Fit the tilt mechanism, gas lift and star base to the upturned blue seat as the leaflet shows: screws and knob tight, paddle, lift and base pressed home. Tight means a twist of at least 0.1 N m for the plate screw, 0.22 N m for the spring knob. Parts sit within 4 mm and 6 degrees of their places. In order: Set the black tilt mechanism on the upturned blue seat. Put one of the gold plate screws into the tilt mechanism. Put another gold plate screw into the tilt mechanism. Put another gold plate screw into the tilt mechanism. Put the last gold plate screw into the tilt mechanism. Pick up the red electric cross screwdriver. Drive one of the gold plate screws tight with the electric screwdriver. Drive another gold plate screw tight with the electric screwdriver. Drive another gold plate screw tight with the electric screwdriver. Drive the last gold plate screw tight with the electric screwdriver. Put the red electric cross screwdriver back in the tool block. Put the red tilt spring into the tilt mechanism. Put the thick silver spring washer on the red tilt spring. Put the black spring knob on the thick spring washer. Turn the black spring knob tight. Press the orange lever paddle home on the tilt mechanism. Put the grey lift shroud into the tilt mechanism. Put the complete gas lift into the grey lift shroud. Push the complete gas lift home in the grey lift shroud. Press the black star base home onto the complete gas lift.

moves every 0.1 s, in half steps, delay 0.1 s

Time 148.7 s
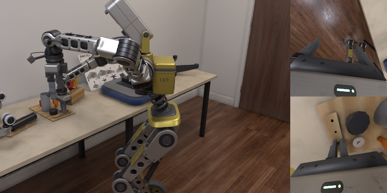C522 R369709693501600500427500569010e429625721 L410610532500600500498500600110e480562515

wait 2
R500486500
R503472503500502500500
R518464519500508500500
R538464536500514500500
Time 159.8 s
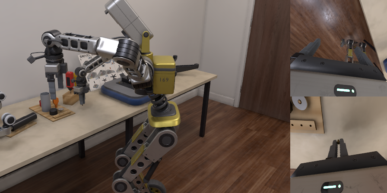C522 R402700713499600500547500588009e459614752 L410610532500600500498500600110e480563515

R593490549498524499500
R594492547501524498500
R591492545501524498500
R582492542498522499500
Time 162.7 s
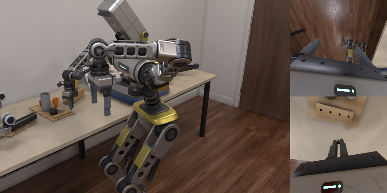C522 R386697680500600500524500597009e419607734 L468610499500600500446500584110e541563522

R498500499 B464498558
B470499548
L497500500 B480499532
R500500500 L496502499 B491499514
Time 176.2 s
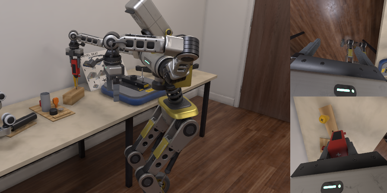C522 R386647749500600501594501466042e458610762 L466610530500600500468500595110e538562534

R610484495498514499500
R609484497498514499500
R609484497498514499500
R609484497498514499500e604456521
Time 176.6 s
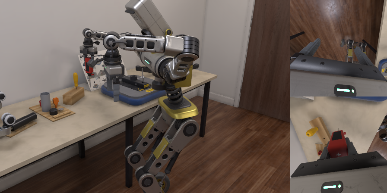C522 R410644748500600500590501457042e480601771 L466610530500600500468500595110e538562534

R603486497498512499500e603464513
R595486498498512499500e597470505
R572490499500510500500e571480498
R544492498500506500500
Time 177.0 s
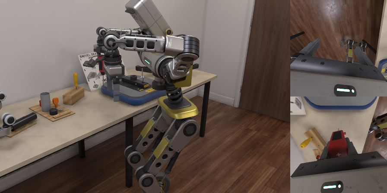C522 R431641748500600500586500449042e500594773 L466610530500600500468500595110e538562534

R520496499
R506498500
hold
hold
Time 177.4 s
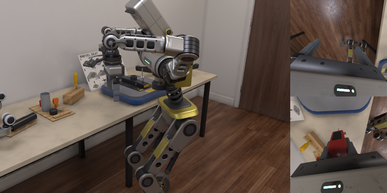C522 R435641748500600500585500447042e503593773 L466610530500600500468500595110e538562534

B499500496
B494500483
B487500466
R503496503 L500498503 B480501451
R506496502 B477501441
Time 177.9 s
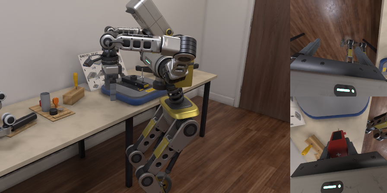C522 R446641756500600500581500441042e519593776 L461610535500600500475500597110e532562535

B475501437
B476502438
R500498500 B479502446
B484501458
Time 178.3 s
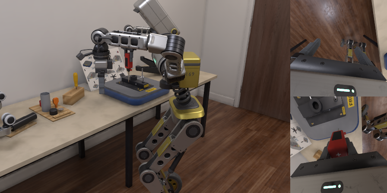C522 R478641772500600500568500427042e553593778 L451610553500600500494500600110e520562539

B490500474
R496498499
L501502496
hold
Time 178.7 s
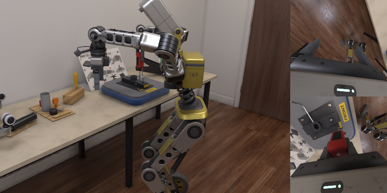C522 R489641776500600500563500423042e561593777 L448610559500600500500500600110e518562540

hold
hold
hold
R500500500500496500500
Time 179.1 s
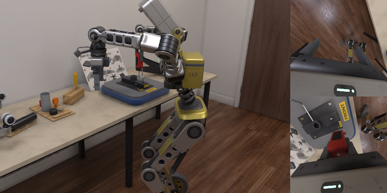C522 R489641775500600500564500423042e561593777 L448610558500600500500500600110e518562540

R498504499500490500500
R497508500500480500500
R496512499500472500500
R496514499500468500500
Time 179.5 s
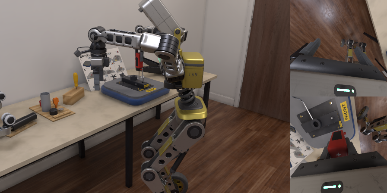C522 R488642775500600500572500430042e560594778 L448610558500600500500500600110e518562540

R496516499500468500500
R497522500502474501500
R498524499502484501500
R500514500500492500500
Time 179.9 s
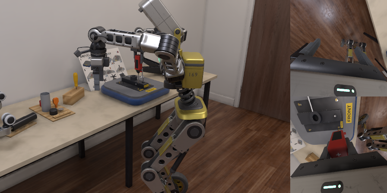C522 R488647775500600501585501447042e560594778 L448610558500600500500500600110e518562540

hold
R500498500
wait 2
R501502498
R501508498
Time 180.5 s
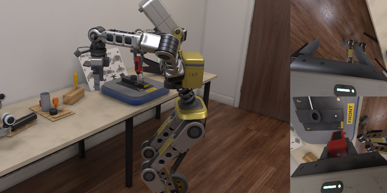C522 R488648775500600500586501449042e560594778 L448610558500600500500500600110e518562540

R501516498
R503522497
R503522497
R501518498
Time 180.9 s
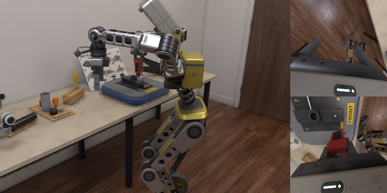C522 R488653775500600500586500449042e560593777 L448610558500600500500500600110e518562540

R500516500
R500512500
R500514500
R500516500
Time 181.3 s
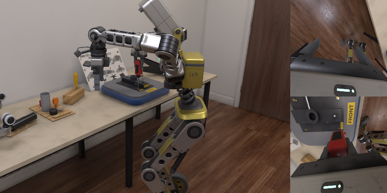C522 R488655775500600501586501449042e560593778 L449611558500600500500500600110e518562540

hold
hold
hold
R500516500
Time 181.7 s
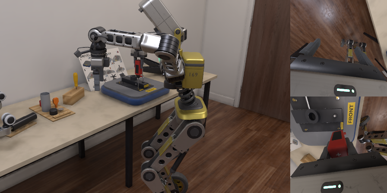C522 R488655775500600501586501449042e560593778 L449611558500600500500500600110e518562540

hold
hold
R502516501
hold
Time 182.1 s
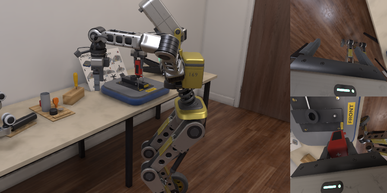C522 R488655775500600501586501449042e560593778 L449611558500600500500500600110e518562540

R500516500
R500516500
R500516500
hold
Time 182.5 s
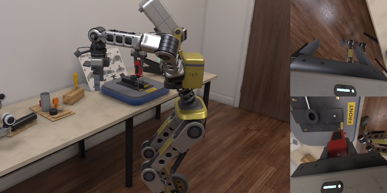C522 R488655775500600501586501449042e560593778 L449611558500600500500500600110e518562540

R500516500
hold
R500516500
hold
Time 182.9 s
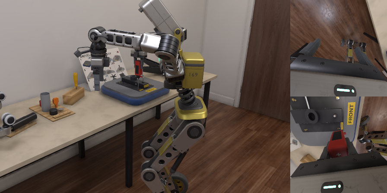C522 R488655775500600501586501449042e560593778 L449611558500600500500500600110e518562540

Re499508502
hold
R502516501
hold
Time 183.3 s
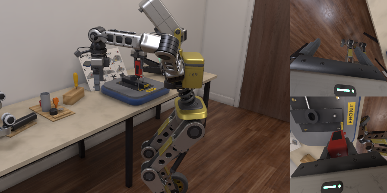C522 R488656775500600501586501449042e560594778 L449611558500600500500500600110e518562540

R500516500
R500516500
hold
hold
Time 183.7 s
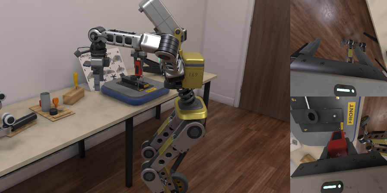C522 R488656775500600501586501449042e560594778 L449611558500600500500500600110e518562540

R500516500
hold
hold
hold
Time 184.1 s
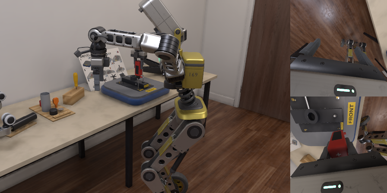C522 R488656775500600501586501449042e560594778 L449611558500600500500500600110e518562540

hold
hold
hold
hold
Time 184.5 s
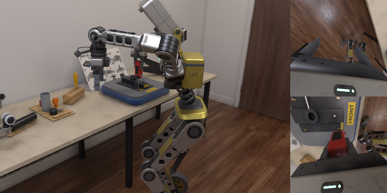C522 R488656775500600501586501450042e560594778 L449611558500600500500500600110e518562540

hold
hold
hold
hold
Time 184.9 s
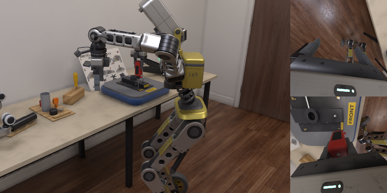C522 R488656775500600501587501451042e560594778 L449611558500600500500500600110e518562540

hold
hold
R502512501
R502508501498504499500
